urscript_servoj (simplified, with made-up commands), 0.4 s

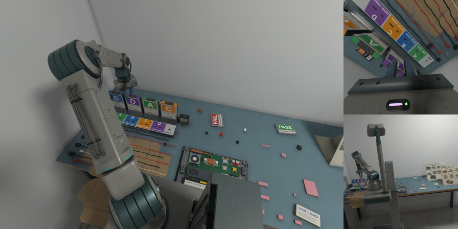R joints 41 47 -30 84 26 55 -36, 358 -509 201, 0 -1 -100, 66 75 0, 22. Torso joints 606. Base. Head -74 49. Camera -56 74 815, 18 -64 -75, -96 -27 0
servoj([0.7146, 0.8136, -0.5156, 1.4727, 0.4493, 0.9675, -0.6244])
rq_move(204)
set_torso([0.606])
set_base([0.000, 0.000, 0.0000])
set_head([-1.2988, 0.8505])

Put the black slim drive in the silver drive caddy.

servoj([0.8922, 0.8417, -0.3728, 1.3571, 0.3231, 0.9969, -1.1689])
